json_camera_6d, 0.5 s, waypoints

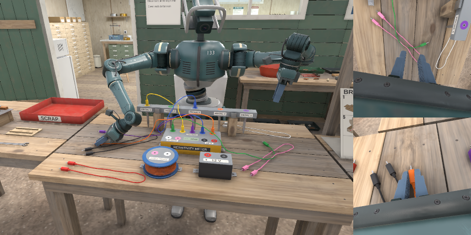R -364 116 1050, -82 53 23, 0 -40 92, 12. L 393 -78 885, -16 88 45, 31 -39 87, 26. Base. Camera 539, 0 -92 -40
{"right": {"position": [-0.364, 0.116, 1.050], "rotation": [-0.579, -0.747, -0.328, -0.001, -0.402, 0.916], "gripper": 0.012}, "left": {"position": [0.393, -0.078, 0.885], "rotation": [-0.936, -0.280, 0.212, 0.312, -0.386, 0.868], "gripper": 0.026}, "base": [0.000, 0.000, 0.000]}

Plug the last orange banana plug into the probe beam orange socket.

{"right": {"position": [-0.273, 0.019, 1.023], "rotation": [-0.717, -0.555, -0.422, -0.218, -0.396, 0.892], "gripper": 0.000}, "left": {"position": [0.392, -0.078, 0.885], "rotation": [-0.936, -0.280, 0.212, 0.312, -0.386, 0.868], "gripper": 0.026}, "base": [0.000, 0.000, 0.000]}
